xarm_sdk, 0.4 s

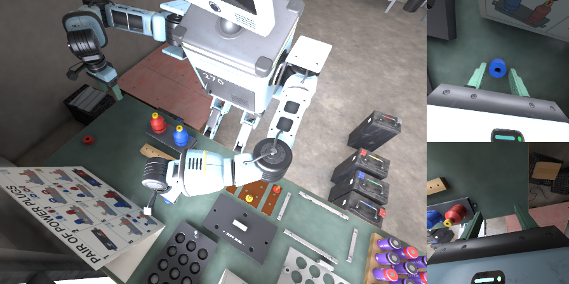R 377 -358 174, -1 0 -100, 0 -100 0, 70. L 566 36 27, 0 -1 -100, -1 -100 1, 49. Base. Camera 686 270 754, -47 -25 -85, -51 86 3
right.set_servo_cartesian([376.9, -357.7, 174.2, 179.8, 0.4, 0.1])
right.set_gripper_position(539)
left.set_servo_cartesian([565.7, 35.8, 26.7, 179.5, 0.0, -0.3])
left.set_gripper_position(380)
base.move(0.0, 0.0, 0.0)

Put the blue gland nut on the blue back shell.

right.set_servo_cartesian([376.7, -357.7, 174.4, 179.8, 0.4, 0.1])
left.set_servo_cartesian([566.1, 35.7, 20.6, 179.3, 0.1, -0.3])
base.move(-0.2, 0.0, 0.0)
